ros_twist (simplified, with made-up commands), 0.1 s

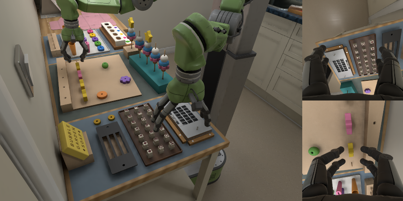R 606 -168 89, 9 0 -100, 100 -1 9, 40, tips 18 -28 147, 18 28 146, -18 28 146, -18 -28 146. L 347 424 148, 0 0 -100, 98 -18 0, 126, tips 18 74 147, 18 -74 147, -18 -74 147, -18 74 147. Base. Camera 581 799 576, -27 -72 -64, -94 34 2

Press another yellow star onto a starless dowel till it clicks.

right_twist: {linear: {x: 0.000, y: 0.000, z: 0.000}, angular: {x: 0.00, y: 0.00, z: 0.00}}
right_gripper: {position: 0.040}
right_thumb: {thumb_x: 0.000, thumb_y: 0.000, thumb_z: 0.000}
right_index: {index_x: 0.000, index_y: 0.000, index_z: 0.000}
right_middle: {middle_x: 0.000, middle_y: 0.000, middle_z: 0.000}
right_ring: {ring_x: 0.000, ring_y: 0.000, ring_z: 0.000}
left_twist: {linear: {x: 0.000, y: 0.000, z: 0.000}, angular: {x: 0.00, y: 0.00, z: 0.00}}
left_gripper: {position: 0.126}
left_thumb: {thumb_x: 0.000, thumb_y: 0.000, thumb_z: 0.000}
left_index: {index_x: 0.000, index_y: 0.000, index_z: 0.000}
left_middle: {middle_x: 0.000, middle_y: 0.000, middle_z: 0.000}
left_ring: {ring_x: 0.000, ring_y: 0.000, ring_z: 0.000}
cmd_vel: {linear: {x: 0.000, y: 0.000}, angular: {z: 0.00}}
